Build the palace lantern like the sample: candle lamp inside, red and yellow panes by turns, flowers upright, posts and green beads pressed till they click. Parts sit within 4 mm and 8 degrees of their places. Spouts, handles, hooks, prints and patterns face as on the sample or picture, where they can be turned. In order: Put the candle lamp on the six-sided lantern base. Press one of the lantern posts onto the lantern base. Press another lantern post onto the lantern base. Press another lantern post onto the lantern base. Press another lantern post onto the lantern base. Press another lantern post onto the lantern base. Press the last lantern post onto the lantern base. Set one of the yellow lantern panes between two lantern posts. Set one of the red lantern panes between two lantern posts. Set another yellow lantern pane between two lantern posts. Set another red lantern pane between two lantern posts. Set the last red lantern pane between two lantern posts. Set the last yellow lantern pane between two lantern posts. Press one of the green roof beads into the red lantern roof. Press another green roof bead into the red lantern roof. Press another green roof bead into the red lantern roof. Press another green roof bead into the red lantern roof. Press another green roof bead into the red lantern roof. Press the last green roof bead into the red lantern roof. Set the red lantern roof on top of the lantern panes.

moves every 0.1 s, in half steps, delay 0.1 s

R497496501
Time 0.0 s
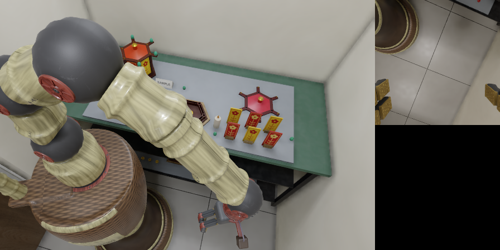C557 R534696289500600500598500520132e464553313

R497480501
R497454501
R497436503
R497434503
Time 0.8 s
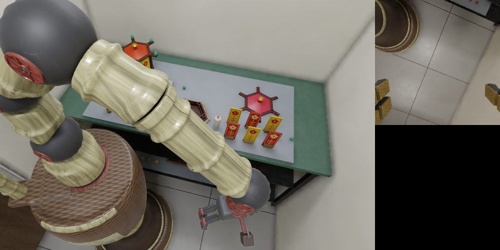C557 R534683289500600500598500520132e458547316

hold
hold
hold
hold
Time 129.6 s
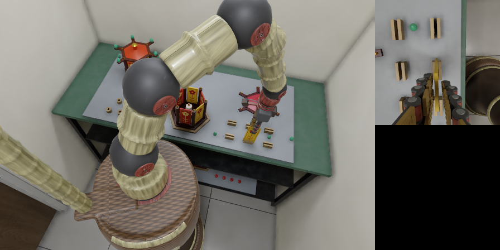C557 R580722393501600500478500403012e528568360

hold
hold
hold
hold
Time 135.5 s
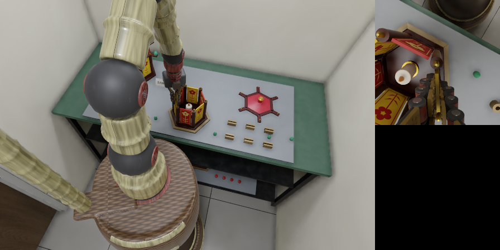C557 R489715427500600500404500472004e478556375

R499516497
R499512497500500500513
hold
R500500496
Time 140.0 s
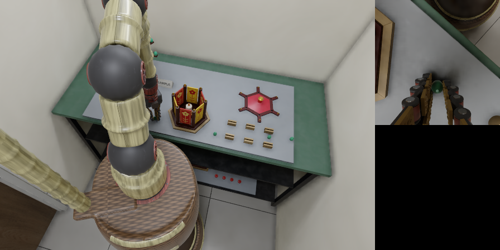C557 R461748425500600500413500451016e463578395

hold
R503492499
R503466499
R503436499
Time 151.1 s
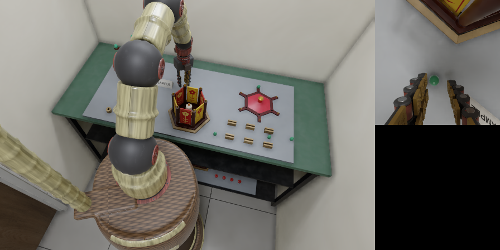C557 R497740478500600500413500451030e484592411

R500532500
R500532496
R498520495
R497506497
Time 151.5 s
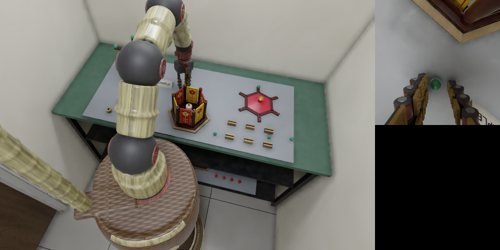C557 R498747478500600499413500451030e485596413

hold
hold
R499496497501500498470
hold
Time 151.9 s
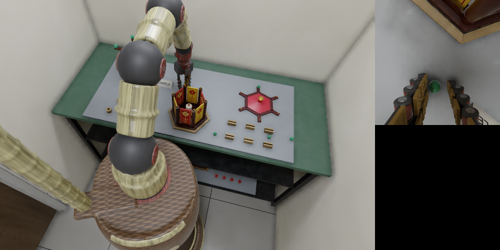C557 R498747478500600500413500451030e485597413

hold
hold
hold
hold
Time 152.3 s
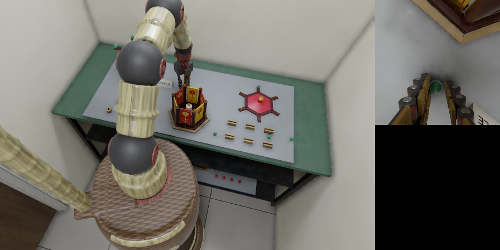C557 R498747478501600500413500451016e485596413

hold
hold
R501486498
R504462495
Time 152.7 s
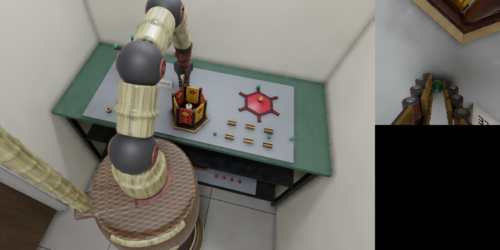C557 R498747478501600500413500451015e485596412

R520440489
R546434474
R572442463499500502500
R588460457
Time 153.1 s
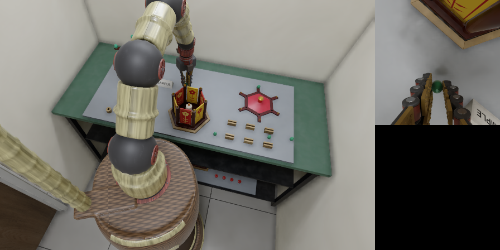C557 R505736475501600501413501451015e489586406

R593478455
R595490455
R595496455
R594502453
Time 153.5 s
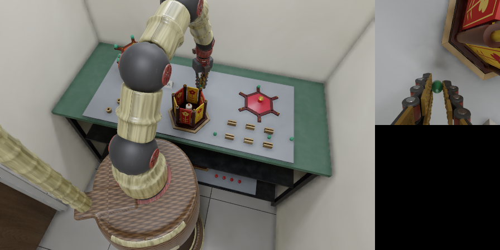C557 R526732465499600500413500451015e501583400

R595506451
R596508454
R596508454
R596508454
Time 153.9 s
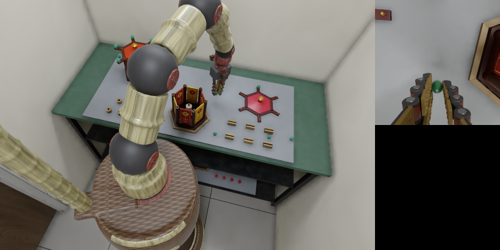C557 R547734455499600500413499451015e513586395

R595508455
R593512455
R585514458
R569518464
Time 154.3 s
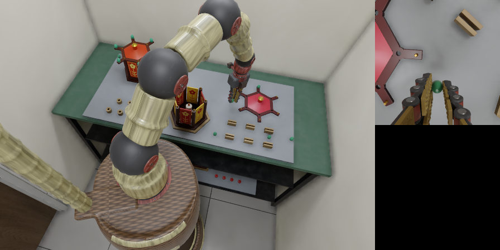C557 R568737446499600500413500451015e525590390

R545518476
R518512488
R502504496
hold
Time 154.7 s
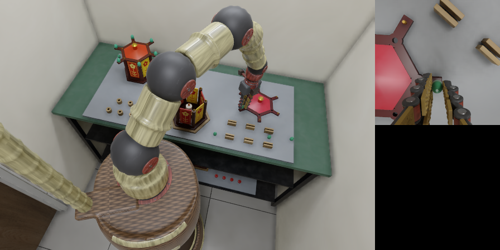C557 R576741441500600500413500451015e529593389

hold
hold
R501496498
R500498500
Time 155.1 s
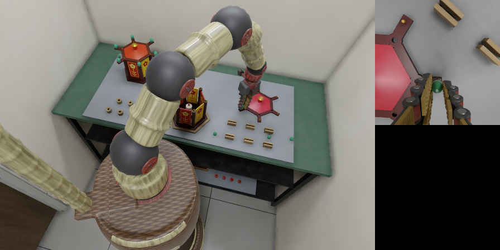C557 R576741441500600500413500451015e529593389

R498500504
R498504504
R497506501
R499508497
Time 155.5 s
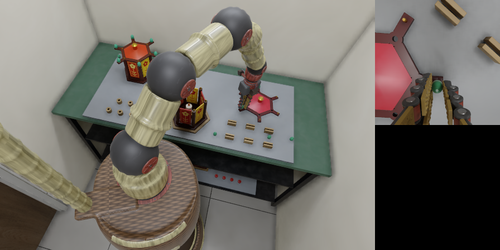C557 R576743442500600500413500451015e529595390

R499506497
R499506497
R497508497
R497508497
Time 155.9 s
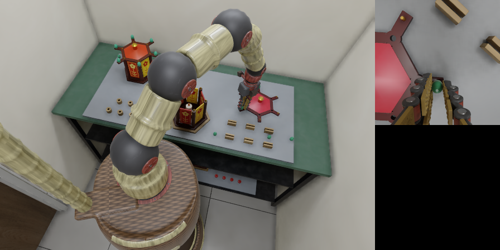C557 R576745442500600500413500451015e530597391

R497508497
R496510494
R499496497
hold
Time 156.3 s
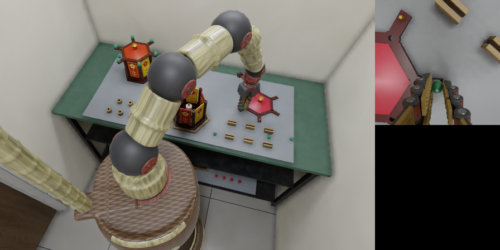C557 R576745442501600500413501451015e530597391

hold
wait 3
R499496497500500500514
hold
hold
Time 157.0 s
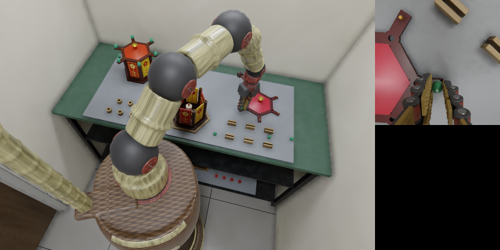C557 R576745442500600500413500451015e530597391

hold
hold
hold
R498494499500502500500
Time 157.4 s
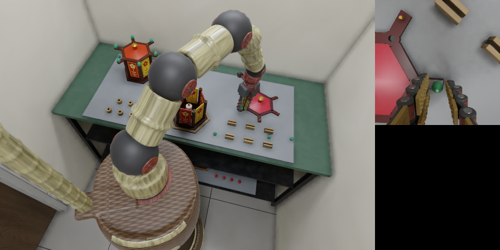C557 R576745442500600500413500451030e530597391

R499472497500510500500
R500444494502520501500
R510424482502526501500
R520422469500530500503
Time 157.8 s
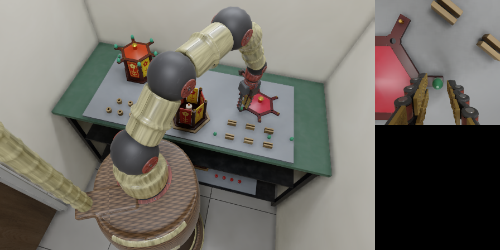C557 R577738442500600501408500460030e529589387

R530436454500534500500
R539456443500534500500
R548476433497532501500
R551488430498532499500
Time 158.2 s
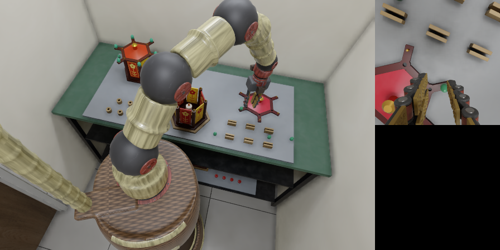C557 R584726431500600501401500484032e531582379

R550498428500534500500
R548500427500534500500
R548504427498532499500
R547512429498532499500
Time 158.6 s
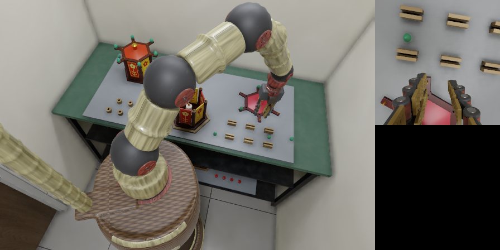C557 R595726416500600501400500509033e537582371

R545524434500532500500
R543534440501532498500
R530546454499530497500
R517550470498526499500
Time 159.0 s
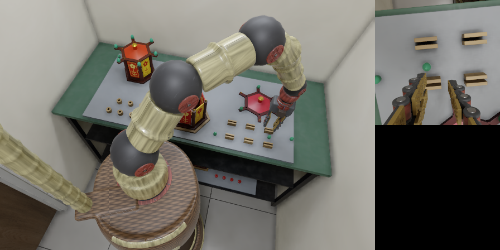C557 R605733402500600501406499533033e545588365

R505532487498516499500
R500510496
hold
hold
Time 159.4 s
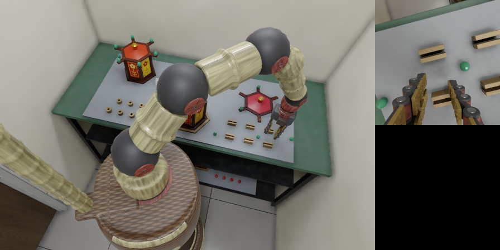C557 R607740400500600500409500542033e547591366

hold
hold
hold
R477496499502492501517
